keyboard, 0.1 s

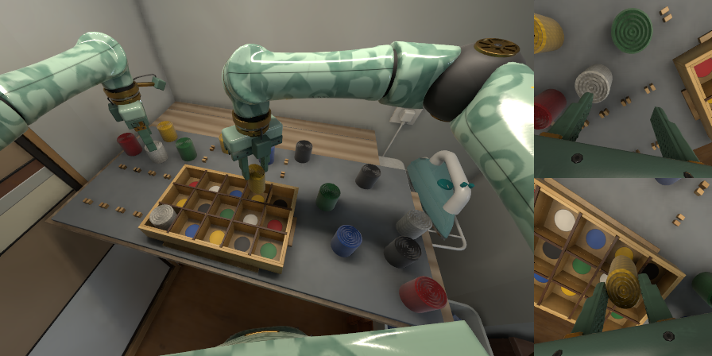R -28 342 315, 0 100 0, 86 1 50, 39. L -340 361 455, -1 100 0, 51 0 -86, 72. Base. Camera 491, 0 76 65, 100 0 0

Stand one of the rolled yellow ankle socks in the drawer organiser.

R> f8 w2 k1 x4
